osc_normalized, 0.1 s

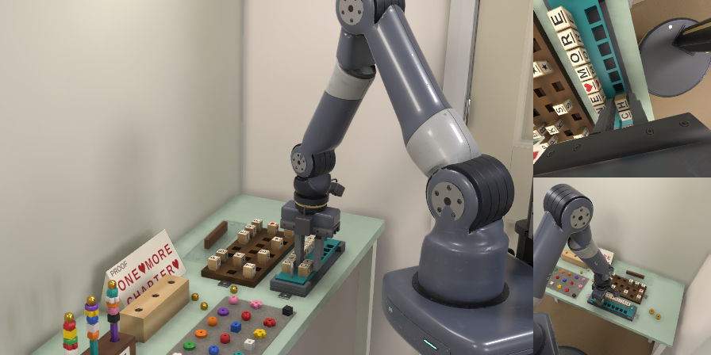R 170 -349 44, 1 0 -100, -66 75 0, 27. Base. Camera 940 1095 836, -40 -85 -35, -91 42 2

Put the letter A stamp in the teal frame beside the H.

[0.001, -0.004, 0.028, 0.000, 0.000, 0.000, 0.38, 0.000, 0.000, 0.000]
